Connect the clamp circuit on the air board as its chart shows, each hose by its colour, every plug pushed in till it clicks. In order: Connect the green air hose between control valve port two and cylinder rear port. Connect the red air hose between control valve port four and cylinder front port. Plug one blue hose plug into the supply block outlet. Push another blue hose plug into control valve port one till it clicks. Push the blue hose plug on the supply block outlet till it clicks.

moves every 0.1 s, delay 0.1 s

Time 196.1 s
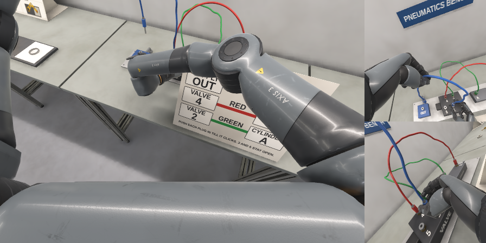C562 R494610387502533594600495499023t517527623i525567624m506567624r487540567e530550308 L477534400533594493475502403000t516457624i524449625m506454624r486457557e419529306 E500562

R500501500t499503500i500496500m500496500r500501500
Rt499502501m500497501
Rt500495501i500498501m500497501r500500501
Ri500497500m500496500
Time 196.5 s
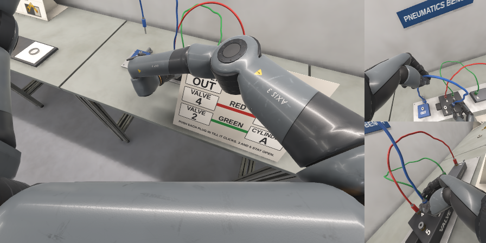C562 R494611387502533594600495499015t517532623i525563624m506563624r487541566e530551307 L477534400533594493475502403000t516457624i524449625m506454624r486457557e419529306 E500562

R500500499i500496500m500495500
R500502499t500499500i500495500m500500499
R499506500m500501500
R499510500i500495500
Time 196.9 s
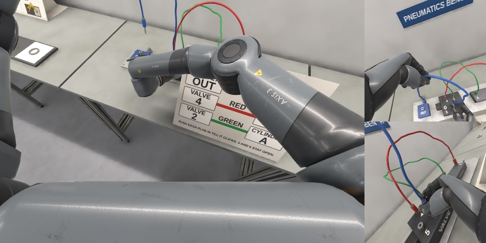C562 R494612387502533594600495499015t517528624i525559625m506561624r487540567e529552307 L477534400533594493475502403000t516457624i524449625m506454624r486457557e419529306 E500562

R499512499t500508498i500496498m500496499r500500499
R499512499t502519494i499490496m500491496r500500497e499513497
R499511499t503528490i499486494m500487494e501513497
R499512498t502525490i499485494m500487494r500500497e500512497
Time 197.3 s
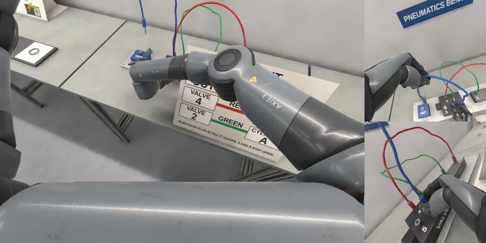C562 R494616387502533595600495499007t519534622i525558625m506558623r487540564e529557306 L477534400533594493475502403000t516457624i524449625m506454624r486457557e419529306 E500562

R499512498i499483493r500500497e499511497
Rt499523491r500500497e500508498
Rt500523490i499484494r500500497
R500510498r500500497
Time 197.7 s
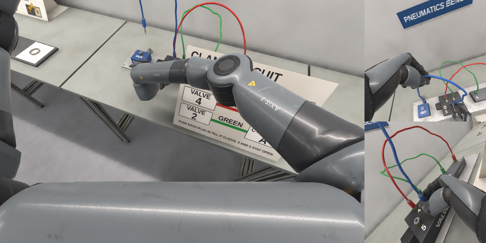C562 R494617388503532595600495499006t520535622i525559625m506557623r487540561e529559306 L477534400533594493475502403000t516457624i524449625m506454624r486457557e419530307 E500562

hold
Rr500501498
hold
hold
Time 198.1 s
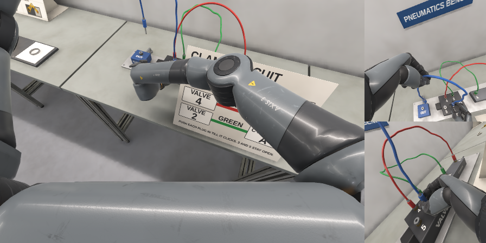C562 R494617388502532595600494499006t521536622i525559625m506557623r487541558e529559306 L477534400533594493475502403000t516457624i524449625m506454624r486457557e419530307 E500562

Rr500501499
hold
hold
hold
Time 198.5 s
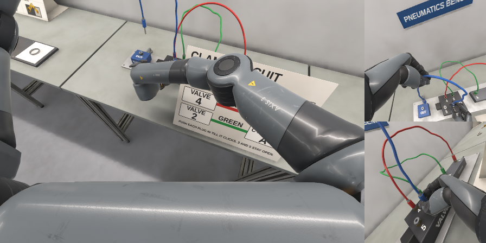C562 R494617388502532595600494499006t521536622i525559625m506557623r487542557e529559306 L477534400533594493475502403000t516457624i524449625m506454624r486457557e419530307 E500562

hold
hold
hold
hold
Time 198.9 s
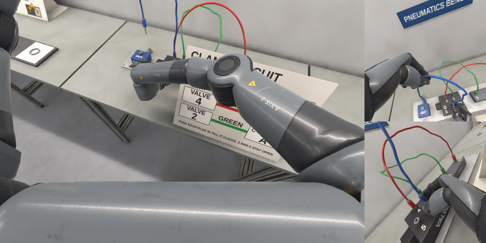C562 R494617388502532595600494499006t521536622i525559625m506557623r487542557e529559306 L477534400533594493475502403000t516457624i524449625m506454624r486457557e419530307 E500562

hold
R500505498t499512496i499492497m500494498
R500500499t500501500i500499500m500499500
R500498498t500499500i500501500m500501500
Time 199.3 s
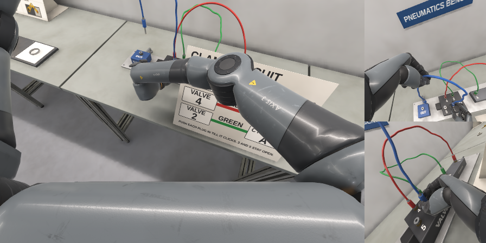C562 R494617388502533595600495499007t521535622i525560625m506557623r487542557e529558306 L477534400533594493475502403000t516457624i524449625m506454624r486457557e419529306 E500562

R500496498t500499500i500501500m500502500
R500492498t500499499i500502499m500502499e499490502
R501487498t500501499i500499499m500500499e499485503
R501483498t500497500i500503500m500502499e499484504
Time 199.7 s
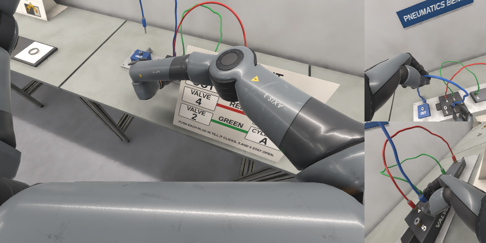C562 R494614387502533594600495500013t521532622i525562625m506561624r487542557e530554306 L477534400533594493475502403000t516457624i524449625m506454624r486457557e419529306 E500562

R500485498e497483502
R500491499t501497500m500502499e498489501
R500497500t499499500i500503500m500502500r500499502
Rt498499501m500502501r500499505
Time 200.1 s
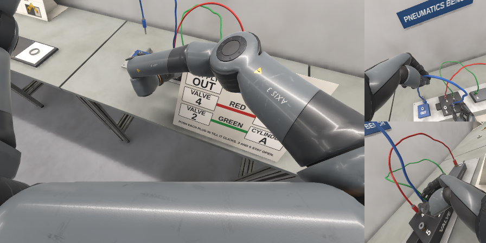C562 R494610386502533594600495500018t521529622i525565625m506563623r487542557e530549308 L477534400533594493475502403000t516457624i524449625m506454624r486457557e419529306 E500562

Rt497499501i500501499r500499505
Rt497500501i500495499m500500501r500499508
Rt498503501i499494500m500496501
Rt499504500i500496500
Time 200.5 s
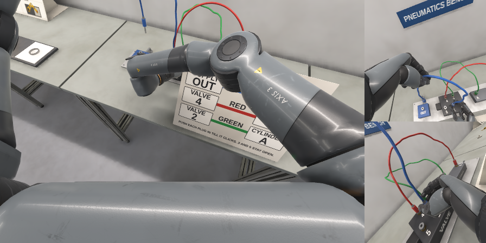C562 R494609386502533594600495500017t517529624i525562625m506564624r487540566e529549308 L477534400533594493475502403000t516457624i524449625m506454624r486457557e419529306 E500562

Rt500505500i500495500m500495500r500500501
Rt500505500i500495500m500499500
Rt500504500i500495500
Rt500499500i500495500
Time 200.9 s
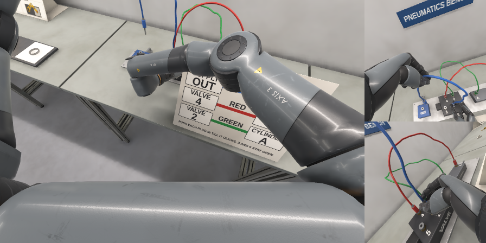C562 R494609386502533594600495500009t517534624i524557625m506562625r487540567e529549307 L477534400533594493475502403000t516457624i524449625m506454624r486457557e419529306 E500562

Rt500501499i500497499m500498499
Rt501513496i500494497m500493497r500500498
Rt502524491i499489495m500488495r500500497
Rt503531487i499486494m500486493r500500497
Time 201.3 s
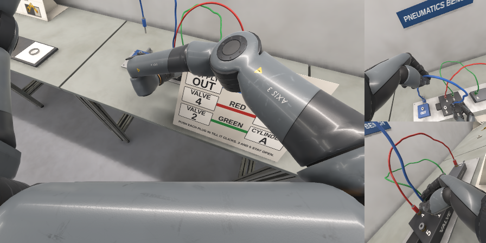C562 R494609386502533594600495500006t518535623i524555624m506560624r487540566e529549307 L477534400533594493475502403000t516457624i524449625m506454624r486457557e419529306 E500562

Rr500500497
Rr500500497
Rt502524489i499488495m500488494r500500497
Rt502520492i499490496m500490495r500500497
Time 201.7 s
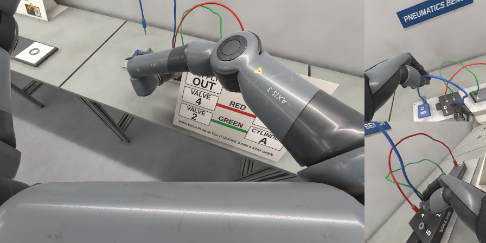C562 R494609386502533594600495499004t518537623i524555624m506560624r487540561e529549308 L477534400533594493475502403000t516457624i524449625m506454624r486457557e419529306 E500562

Rr500500497
hold
Rm500489496r500501498
Rt502521491i499489496
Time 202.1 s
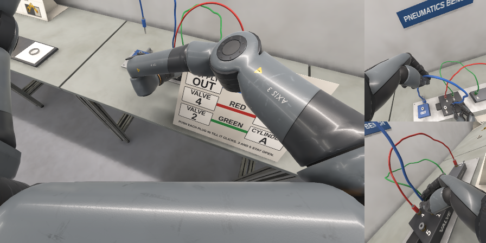C562 R494609386502533594600495499004t518537623i524555624m506560624r487541558e529549308 L477534400533594493475502403000t516457624i524449625m506454624r486457557e419529306 E500562

Rt502523491m500488495r500501499
Rt503526489i499487495m500487494r500501499
Rt503528487i499485494m500485493r500501499
Rr500501499
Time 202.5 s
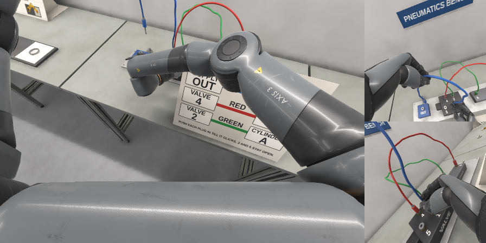C562 R494609386502533594600495499004t518537623i524555624m506560625r487542557e529549308 L477534400533594493475502403000t516457624i524449625m506454624r486457557e419530306 E500562

hold
Rt503529487
R500501500
R500504500
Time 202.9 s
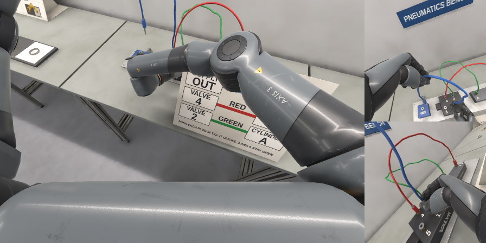C562 R494609386502533594600495499004t517537623i524555624m506560625r486543556e529549308 L477534400533594493475502403000t516457624i524449625m506454624r486457557e419530306 E500562

R500507500
R499512500
R499517500e498515497
R499520500e500518497
